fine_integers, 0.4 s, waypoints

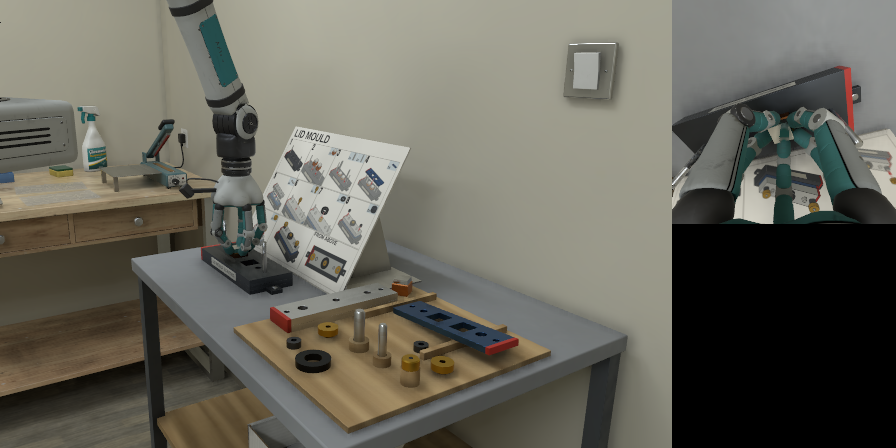R 580 -24 48, -1 1 -100, 99 -16 -1, 24, tips 0 -21 146, 18 -5 147, 11 16 146, -11 15 146, -21 -7 147. Base. Camera -347 -787 413, 84 48 -26, 50 -87 1
58001,-2395,4780,-23790,-20306,-27,2361,0,-2130,14578,1794,-516,14661,1133,1563,14620,-1133,1501,14614,-2097,-701,14712,0,0,0

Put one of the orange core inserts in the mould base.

58002,-2363,4838,-23797,-20307,-35,2529,0,-2229,14577,1902,-513,14664,1177,1669,14646,-1192,1630,14634,-2200,-702,14708,0,4,1
